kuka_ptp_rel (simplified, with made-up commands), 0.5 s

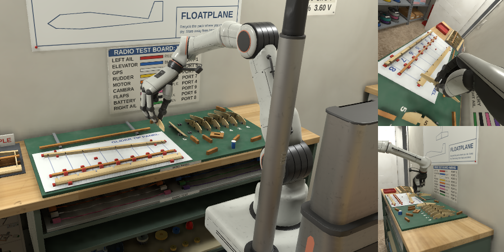R joints -1 24 86 14 88 -128, 618 153 102, 0 2 -100, -1 100 2, 0, tips 21 56 177, 34 78 178, 9 76 179, -14 59 84, -31 58 76. Torso joints 427. Camera -654 720 669, 80 -45 -40, -47 -88 4

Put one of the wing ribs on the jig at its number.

PTP_REL {A1 -12.07, A2 -2.48, A3 3.51, A4 4.65, A5 -9.86, A6 11.21}
